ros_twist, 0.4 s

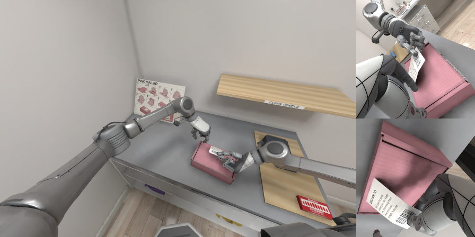R 426 -256 135, 59 80 -13, -46 21 -86, 0, tips 17 43 134, 18 55 135, 7 48 68, -11 46 60. L 534 -184 141, 8 -5 -100, 57 82 0, 21, tips 14 -25 135, 16 -77 136, 7 -47 81, -11 -44 71. Base. Head -7 42. Camera 138 -13 682, 73 -9 -68, -12 -99 0

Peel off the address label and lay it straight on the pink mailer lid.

right_twist: {linear: {x: -0.012, y: 0.008, z: -0.042}, angular: {x: 0.35, y: 0.50, z: 0.00}}
right_gripper: {position: 0.000}
right_thumb: {thumb_x: 0.000, thumb_y: 0.003, thumb_z: 0.000}
right_index: {index_x: 0.000, index_y: 0.000, index_z: 0.000}
right_middle: {middle_x: 0.000, middle_y: 0.000, middle_z: 0.000}
right_ring: {ring_x: 0.000, ring_y: 0.000, ring_z: 0.000}
left_twist: {linear: {x: -0.039, y: -0.158, z: -0.022}, angular: {x: -0.02, y: 0.00, z: 0.02}}
left_gripper: {position: 0.021}
left_thumb: {thumb_x: 0.000, thumb_y: 0.000, thumb_z: 0.000}
left_index: {index_x: 0.000, index_y: 0.000, index_z: 0.000}
left_middle: {middle_x: 0.000, middle_y: 0.000, middle_z: 0.000}
left_ring: {ring_x: 0.000, ring_y: 0.000, ring_z: 0.000}
cmd_vel: {linear: {x: 0.000, y: 0.000}, angular: {z: 0.000}}
head: {pan: 0.00, tilt: 0.00}
